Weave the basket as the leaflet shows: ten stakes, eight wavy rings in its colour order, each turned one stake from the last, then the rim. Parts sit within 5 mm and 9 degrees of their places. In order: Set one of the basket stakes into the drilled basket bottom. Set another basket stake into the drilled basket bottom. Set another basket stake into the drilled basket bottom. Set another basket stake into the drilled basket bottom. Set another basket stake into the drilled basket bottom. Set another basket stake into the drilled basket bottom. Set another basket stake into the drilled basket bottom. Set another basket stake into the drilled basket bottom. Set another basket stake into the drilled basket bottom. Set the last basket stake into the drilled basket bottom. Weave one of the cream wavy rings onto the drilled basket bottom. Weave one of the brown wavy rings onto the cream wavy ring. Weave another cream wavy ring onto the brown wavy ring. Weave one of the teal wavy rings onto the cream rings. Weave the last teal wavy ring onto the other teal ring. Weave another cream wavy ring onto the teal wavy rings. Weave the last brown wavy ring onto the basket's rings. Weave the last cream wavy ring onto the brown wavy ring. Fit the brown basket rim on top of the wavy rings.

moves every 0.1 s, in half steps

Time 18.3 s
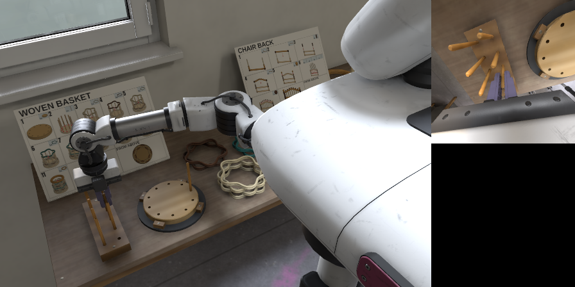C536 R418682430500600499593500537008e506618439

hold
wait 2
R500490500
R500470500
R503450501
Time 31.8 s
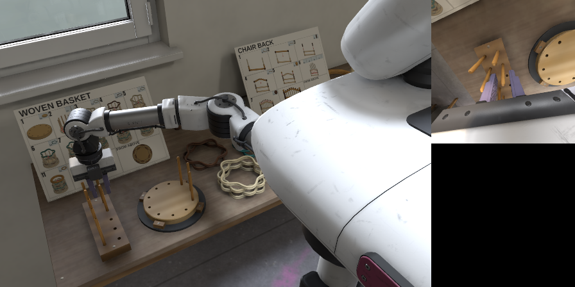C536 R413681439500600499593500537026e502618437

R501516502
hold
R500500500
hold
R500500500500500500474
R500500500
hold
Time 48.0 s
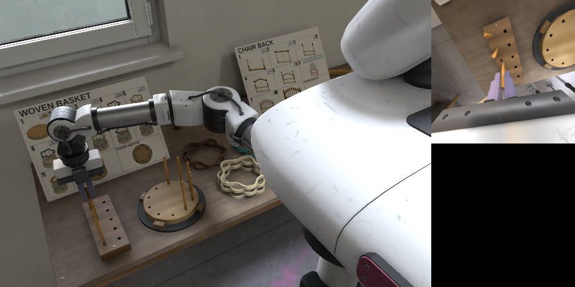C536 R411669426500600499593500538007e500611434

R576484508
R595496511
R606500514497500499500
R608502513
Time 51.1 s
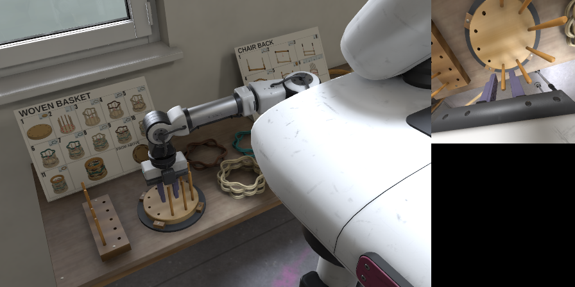C536 R462679431500600499593500538026e549613451

hold
R500488500
R500470500
R498450501
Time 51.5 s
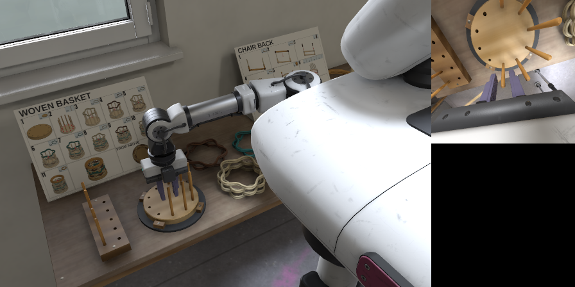C536 R462676431500600499593500538026e549611450

R496434500
R484436495
R465454487
R441474480
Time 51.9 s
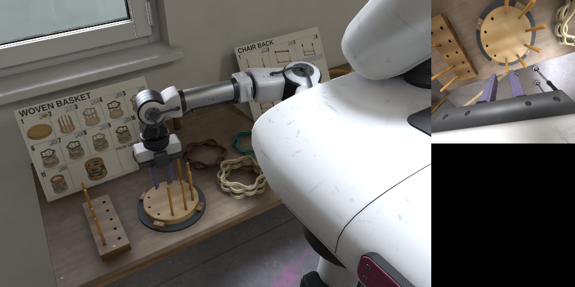C536 R458664430500600499593501538026e545605449

R420490476
R408498471
R405502469
R402500468
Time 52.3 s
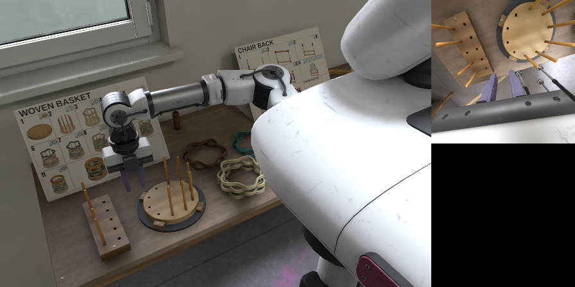C536 R440662425501600498593500538026e526605446

R402500468
R407502469
R414508473
R431524479
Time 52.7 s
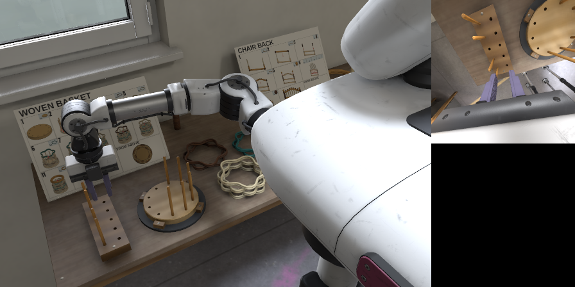C536 R422663419501600498593500538026e507607438

R455542486
R478558494
R493566499
R498562501501500502500
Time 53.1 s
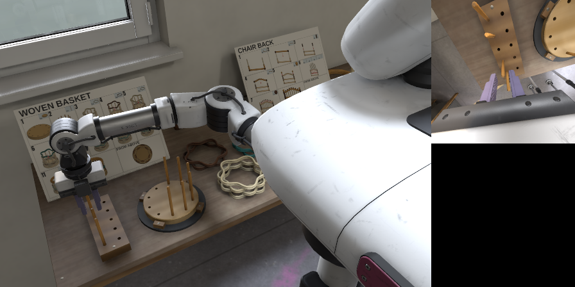C536 R413674416501600498593500538026e500613435

R501550502
R500530500
R500514500
hold
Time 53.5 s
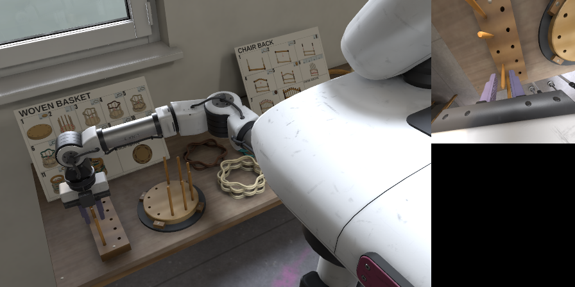C536 R413681416500600499593500537026e500616436

hold
hold
R500500500500500500474
hold
hold
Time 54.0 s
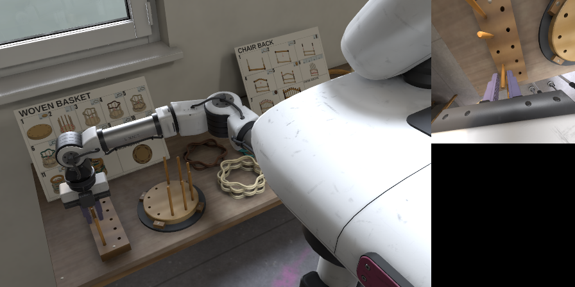C536 R413682416500600499593500537011e500617436

hold
hold
hold
R500488500
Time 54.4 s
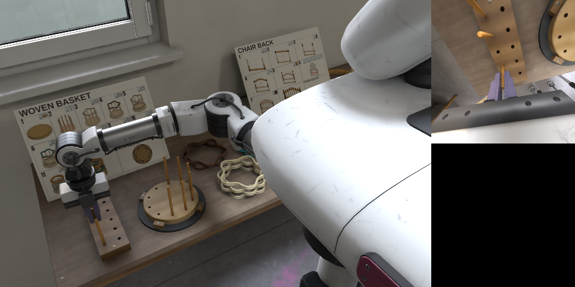C536 R413681416500600499593500537007e500617436

R500466500
R502446503
R507434508
R517442523
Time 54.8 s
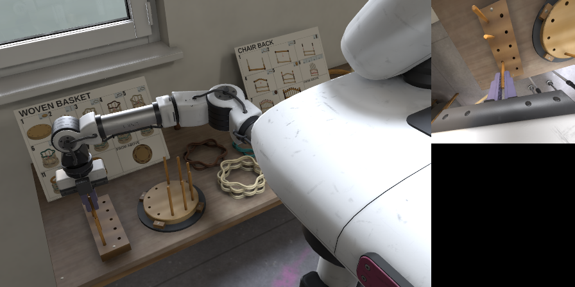C536 R414670418500600499593501538007e502612436

R531464542
R547484563
R557496578
R564500586
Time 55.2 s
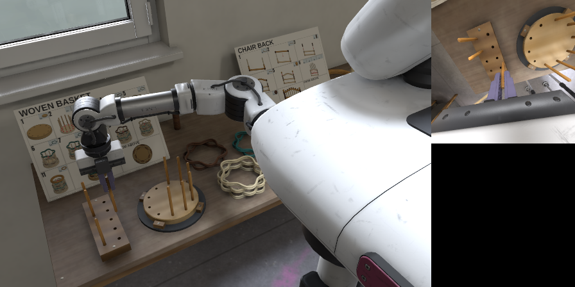C536 R425666432500600499593501538007e512609441

R568500588
R566500589
R566500589
R562502582
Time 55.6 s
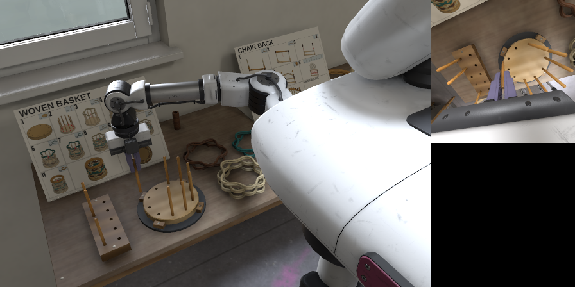C536 R439666451500600499593501538007e527609447

R553506571
R537516550
R521526529
R510526513
